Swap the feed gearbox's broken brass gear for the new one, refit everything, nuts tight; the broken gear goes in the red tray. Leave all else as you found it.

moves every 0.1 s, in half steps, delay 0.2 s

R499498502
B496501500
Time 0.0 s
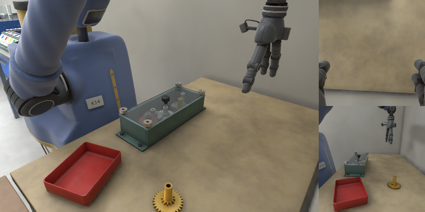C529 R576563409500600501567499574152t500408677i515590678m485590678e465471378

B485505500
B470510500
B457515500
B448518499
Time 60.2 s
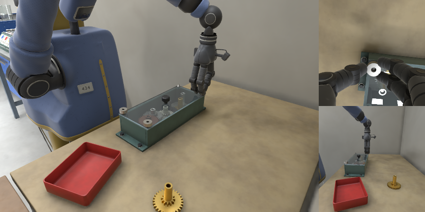C529 R542590450500600500446500416017t500480676i515519678m485520678e433459430

R498496501502386499500e494490557
R498496499500386500500
R498496499500388500500t500510497
R500496500500416500500t500505499i500497499m500496499
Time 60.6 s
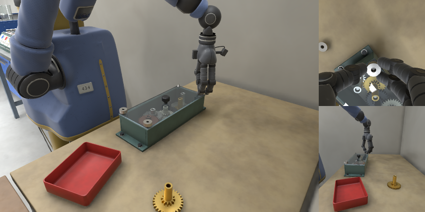C529 R541590450500600500525500403017t500480676i515519678m485519678e431456443

Rt500501500i500501500m500501500e504502501
R502496501500518500500t500499499i500502500m500502500e505504457
R502496501500564500500t500498499i500503500m500504500
R502496501500594500500t500497499i500504500m500504500
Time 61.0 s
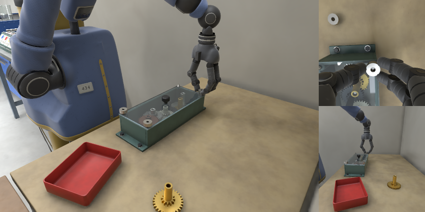C529 R541590450500600500566500425019t500478677i515519678m485520678e431455451

R501498504499608498500t500497500i500504500m500504500
R501498504499614498500t500497500i500504500
R501498504500614500500
R502498501500614500500m500501500e517520446
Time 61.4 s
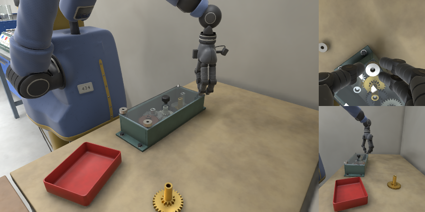C529 R542589449500600500514500401026t500475676i515523678m485524678e432457438

R502500501498614501500
R502498501498614501500
R501498502498614501500
R500500500498612501500e520526449
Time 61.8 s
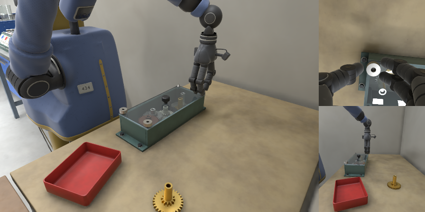C529 R542589449500600500429500430030t500473676i515526678m485525678e434460426

R500500500498610499500
R500498500498608499500
R498498501500608500500e519528454
R498498501500608500500
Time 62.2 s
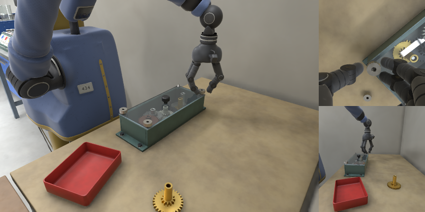C529 R542590449500600500400500503030t500473676i515526678m485526678e438466415

R498498501498608501500
R498500501498608501500e520534460
R498500501500606500500
R497500503500604500500e520532464
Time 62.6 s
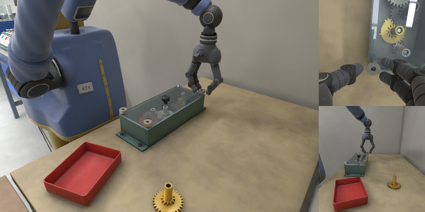C529 R542589448500600500432500573030t500473676i515526678m485526678e441472404

R497498503498598501500e513520480
R497498505498592501500e511514487
R497498505500590500500
R497498503500594500500e517528471
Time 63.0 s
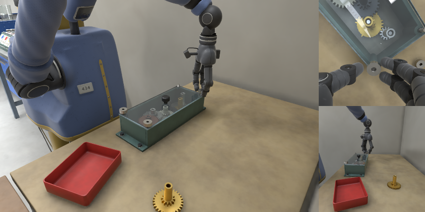C529 R542590448500600500498500600030t500473676i515526678m485526678e444477397

R499500502500600500500
R499498504498602501500e519530477
R498500507498604501500t500502500i500498500m500497500
R500500506498604501500t500505500i500490500m500495500e519530478
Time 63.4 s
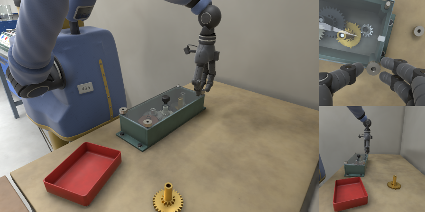C529 R541590448500600501563499578030t500473676i515526678m485526678e446482392

R499502504499602498500i500494500m500495500
R499500504499578498500t500505500i500495500m500495500
R499500502500538500500t500505500i500501500m500495500
Rt500501500i500499500m500499500
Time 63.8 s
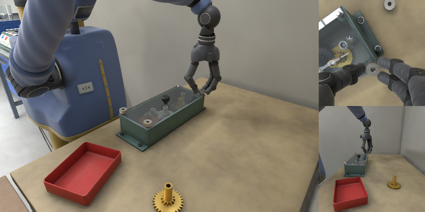C529 R541590449501600500599499515021t500477676i515520678m485521678e450488387

Rt500504498i500495498m500496498
Rt500507497i500492498m500493497
Ri500493498
R501498502500490500500t500507498i500493498m500493498
R501498502500454500500e493484514
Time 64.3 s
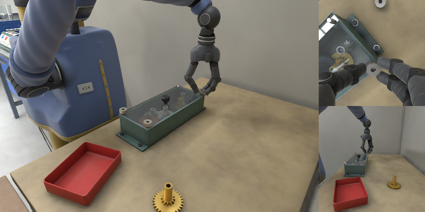C529 R541590449500600500600500506018t500479676i515519678m485520678e451490386

R500498500500418500500
R501496502500400500500t500508497
R502498499500396500500t500510496i500492497m500492497e486472526
R502498499500394500500t500511496i500491497m500491497
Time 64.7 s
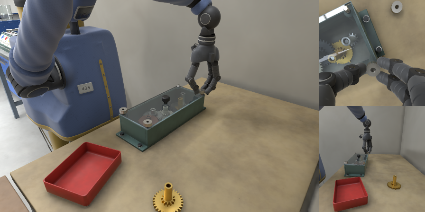C529 R541590448500600501590499544018t500479676i515519678m485519678e449487388

R502496501500394500500
R502498501500396500500e488470532
R502498501500396500500
R503496503500396500500
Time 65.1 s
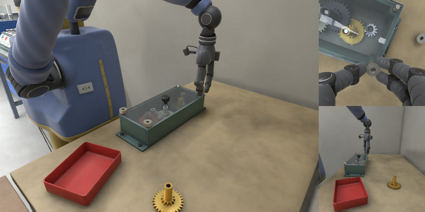C529 R541590448500600501534499594017t500479676i515518678m485519678e446482393

R505498503500394500500e487472538
R505498503500392500500
R503496503500392500500
R503498503500392500500e484470543
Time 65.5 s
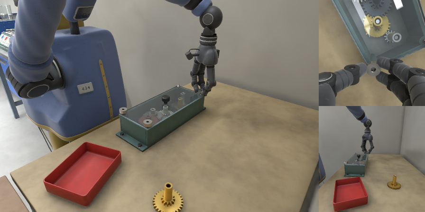C529 R542590448499600501469499595017t500480676i515519678m485519678e443475400

R503498505500392500500
R502496506500390500500
R502498506502392499500e485474545
R501498504502392499500
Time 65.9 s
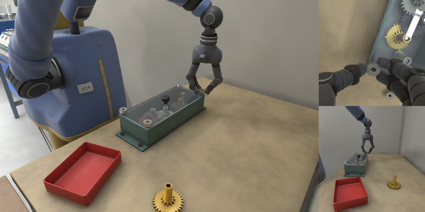C529 R542590448499600500411499545017t500480676i515519678m485519678e440468410

R502496506500388500500
R502498506500386500500
R499496504502386499500e484478552
R499498504502388499500
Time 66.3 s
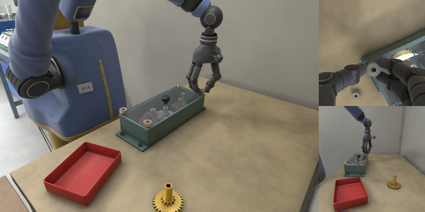C529 R542590449499600499409499458017t500480676i515519678m485519678e437463421

R499498502500386500500
R499496502500386500500
R499498502502386499500
R498498501502386499500e492490556
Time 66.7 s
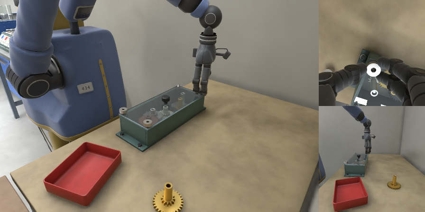C529 R542590450499600499469499405017t500480676i515519678m485519678e433458433

R498496501500386500500
R499496502500392500500t500508497i500493498m500493498
R501498502500428500500t500503499i500497499m500498499
R501498502500478500500t500499500i500501500m500501500e503502489
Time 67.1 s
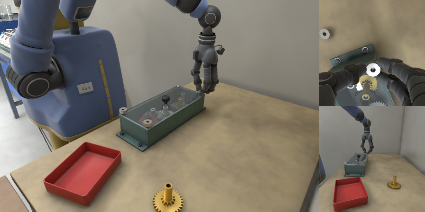C529 R541590450500600499549500413017t500479676i515518678m485519678e431456445

R501496502500534500500t500499500i500502500m500502500e507506449
R502496501502576499500t500498500i500504500m500504500
R503496503499600498500t500497500i500505500m500504500
R501498504498608499500t500496500i500505500m500504500
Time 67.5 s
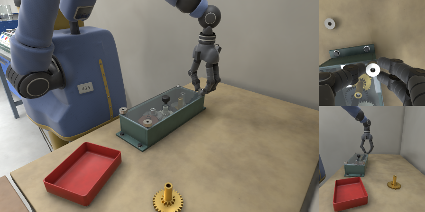C529 R541590449500600500552500415021t500477677i515520678m485521678e431456445

R502498506498612501500
R503498503500614500500e516520442
R502498501500614500500i500501500
R501498502499614498500
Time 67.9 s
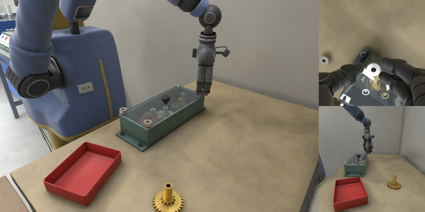C529 R542589450500600500477500403030t500473677i515525678m485525678e433458432

R500498500498614499500
R500500500498614501500e521526453
R502498501500612500500
R501498502500610500500
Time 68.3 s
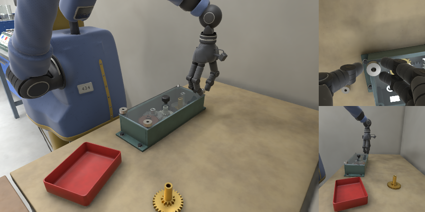C529 R542589449500600500418500443030t500473677i515525678m485525678e436463420

R499498498498610501500e521528455
R499500498498608501500
R499498502498608501500e520530460
R497498503500608500500
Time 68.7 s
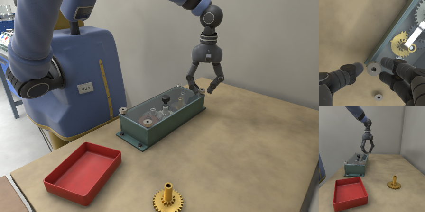C529 R543589448500600500404500529030t500473677i515525678m485525678e439468409

R498498501500604500500e520532464
R498500501498598501500e516524473
R497498503498592501500e511516485
R497498505500592500500
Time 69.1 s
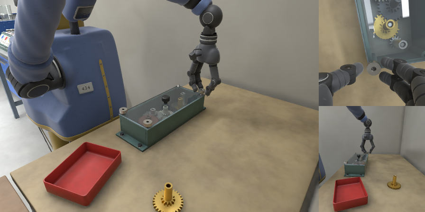C529 R542589448500600501451499587030t500473677i515525678m485525678e443475400

R497500503500598500500e516528473
R499500502500602500500
R497498505498604501500
R497498505498602501500e520530474
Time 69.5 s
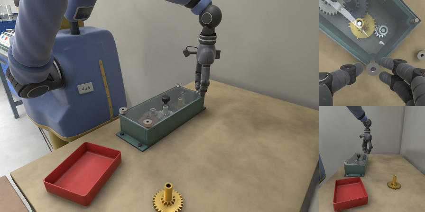C529 R542590448500600501519499598030t500473677i515525678m485525678e445479395

R497498505500602500500
R499498504500604500500t500505500i500495500m500494500e517530477
R499500504500604500500
R500500506498600501500t500505500i500495500m500494500
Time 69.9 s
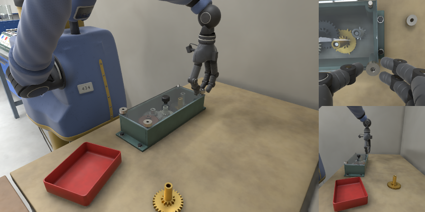C529 R541589448500600501574499567030t500473677i515525678m485525678e448485389

R499500504498566501500t500505500i500495500m500495500
Rt500501500i500499500m500498500
R499498504500504500500t500505498i500498499m500496498
Rt500509497i500494498m500493497
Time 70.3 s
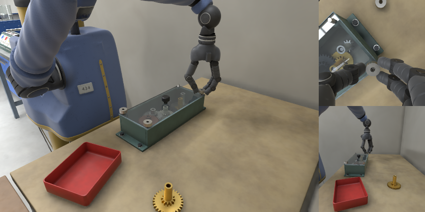C529 R541590449500600500600500507020t500478677i515520678m485520679e452491385

Rt500512495i500492497m500490496
R499498502500496500500e499494502
R501498502500462500500t500512495i500492497m500490496e494486508
R500498500500424500500t500511496
R500498500500402500500m500490497e486476518
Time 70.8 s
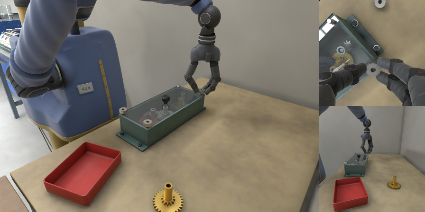C529 R541590449500600501600500506017t500479676i515519678m485519678e451491386

R502498499500398500500
R502498499500398500500e486472524
R502498501500398500500
R502498501500398500500
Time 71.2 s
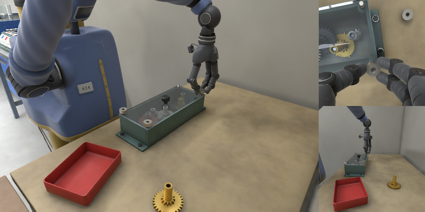C529 R541590448500600500577500564017t500479676i515518677m485519678e449486389

R504498501500398500500e487472530
R504498501500398500500
R503496503500394500500e485470537
R503498503500394500500
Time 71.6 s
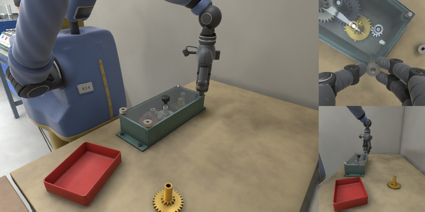C529 R542590448500600501514500599017t500479676i515519677m485518678e445480395

R503498503500394500500e486470541
R503498503500392500500
R503498505500392500500
R503496505500394500500e487472545
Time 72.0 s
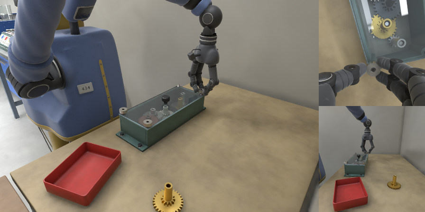C529 R542590448500600500450500586017t500479676i515519677m485519678e442473403

R502498506500392500500
R502498506500388500500
R502496506500388500500e484476550
R499498504500388500500
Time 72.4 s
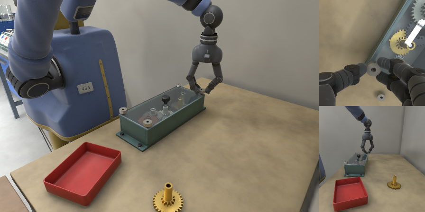C529 R542590449499600500401500516017t500480676i515519678m485519678e439467412

R499498504502388499500e484476552
R499496504502386499500
R499496504500386500500
R497496505500388500500
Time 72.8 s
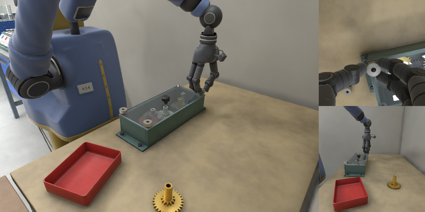C529 R542590449500600500421500439017t500480676i515519678m485519678e435462423

R499496502500390500500
R498496501500388500500e490486556
R498494501500388500500
R498494501500390500500
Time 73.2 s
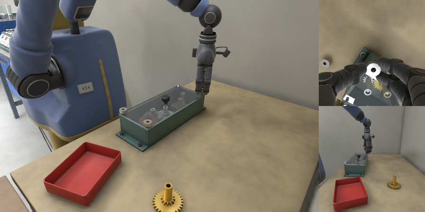C529 R542589450500600500480500402017t500480676i515519678m485519678e432457435

R498496501501424502500
R498496501500468500500
R500498500502494499500
hold
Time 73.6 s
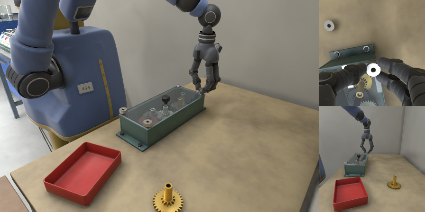C529 R541589450500600499555499417017t500480676i515519678m485519678e430455446

R501496502500502500500
R501482502498508501500
R502466501498520501500e492500471
R515460488500544500500e507512422
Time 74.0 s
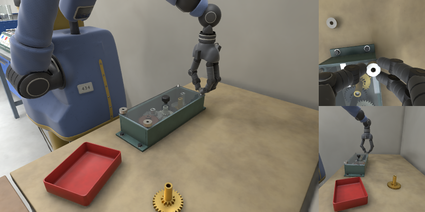C529 R541589449500600500561500421017t500480676i515519678m485519678e430455445

R532466471500572500500e530532385
R543480458500588500500e552552373
R547492457498592501500e558558398
R549500456498592501500e558552437
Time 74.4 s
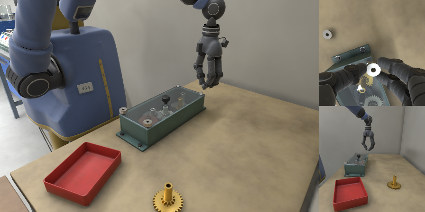C529 R543582447500600500541500409017t500480676i515519678m485519678e432458431

R549506458498592501500
R544522462498592499500
R537540468498590499500
R526554479498590499500
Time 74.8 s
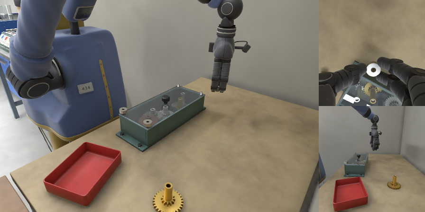C529 R555582436500600501468501405017t500480676i515519678m485519678e442468415

R512562491498592501500
R502566499498590501500
R499568502498590499500
R499566502498586499500e533560450
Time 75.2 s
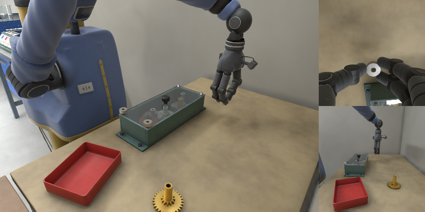C529 R561592431500600501416500445017t500480676i515519678m485519678e452480404

R499558502498578499500e529554459
R499546504500556500500e525544469
R499530504500532500500
R499516504
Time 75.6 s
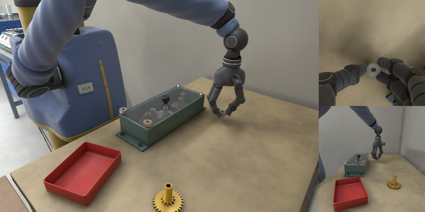C529 R561606431500600500400500504017t500480676i515519678m485519678e458492393

R499504504500504500500
hold
hold
R501500502t500506498i500495499m500494498
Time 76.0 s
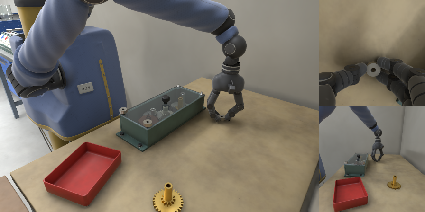C529 R561610431500600500402500519017t500480676i515519677m485519678e460495391

Rt500501500i500499500m500499500
Rt500499500i500501500m500501500
Rt500498500i500502500m500502500
R499498502t500497500i500504500m500504500
R499494502t500495500i500506500m500507500
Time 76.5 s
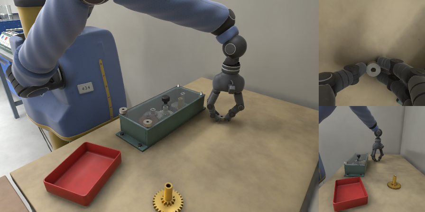C529 R561610431500600500402500519020t500478677i515520678m485520678e460495391

R499478502t500494500i500506500
R501460502500506500500t500497500i500503500
R501430502498530501500m500501500
R499406502498558501500
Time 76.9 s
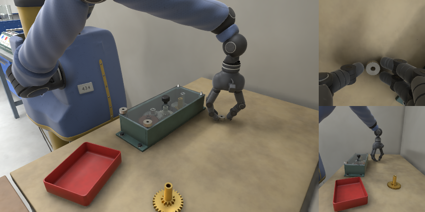C529 R561608431500600500402500519031t500472677i515526678m485526678e460495391

R486392502500580500500e467456523
R468398496500588500500e449438528
R437424489498586501500e434446499
R413456483498582501500e432476454
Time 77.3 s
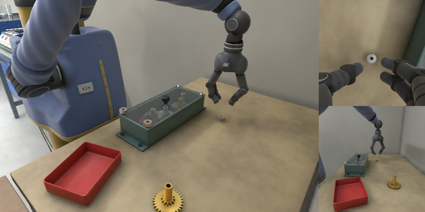C529 R559589430500600500420500560032t500472677i515526678m485527678e455488394

R397482477500584500500e430502423
R388494475500590500500e427514411
R382498477501592502500e425518410
R381498479501592502500e424520414
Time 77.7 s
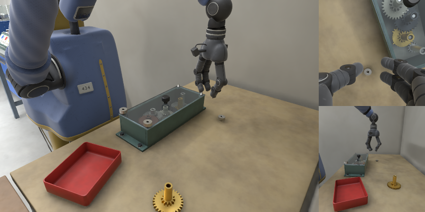C529 R540581426501600500469501595032t500472677i515526678m485527678e439481387

R385500480501590502500e426522422
R389502479501586502500e423518435
R392500481501584502500e408496458
R392498481501584502500e404492465
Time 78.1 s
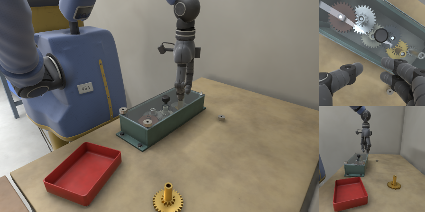C529 R516581421501600500534500594032t500472677i515526678m485527678e422484369

R390498481501584502500e395486476
R391498479501586502500e394494474
R389500479501586502500e398510465
R389504479501588502500e402526455
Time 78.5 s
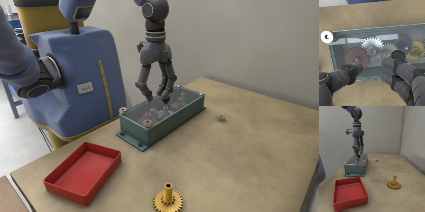C529 R496581417501600500577499563032t500472677i515526678m485527678e401483361

R397510479501584502500e406524463
R426520486501566502500e426506486
R457526495501544502500e456500497
R484518502501522502500e483502498
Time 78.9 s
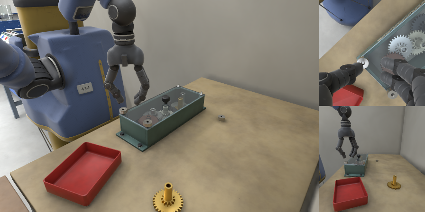C529 R471582412501600500600499500032t500472677i515526678m485527678e380485354

R496506501
hold
R499498502
hold
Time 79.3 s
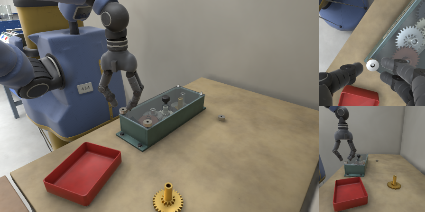C529 R468586411500600500599500486032t500472677i515526678m485527678e374485354

hold
R501500504500512500500
R499504504500526500500
R499508504500524500500
R499510504
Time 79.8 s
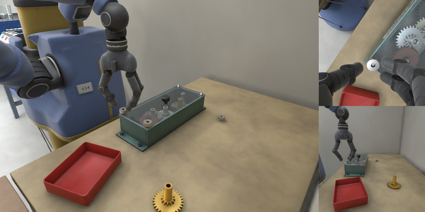C529 R468586411500600500599500485032t500472677i515526678m485527678e374485353

R501510504
R501508502
R501508502
R499510502
